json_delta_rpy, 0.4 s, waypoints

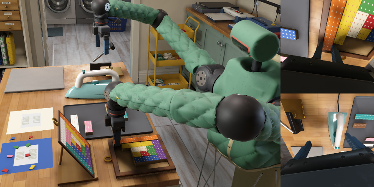R 527 -568 1135, 0 0 -100, 0 100 0, 110. L 660 -79 933, 0 0 -100, 25 97 0, 29. Camera 1068 863 1669, -42 -78 -46, -89 46 3

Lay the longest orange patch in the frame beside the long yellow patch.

{"right": {"position": {"x": 0.3, "y": -0.1, "z": -0.2}}, "left": {"position": {"x": 0.0, "y": 0.0, "z": -1.4}, "rotation": {"roll": 0.0, "pitch": 0.1, "yaw": 0.0}, "grip": 0.40}}
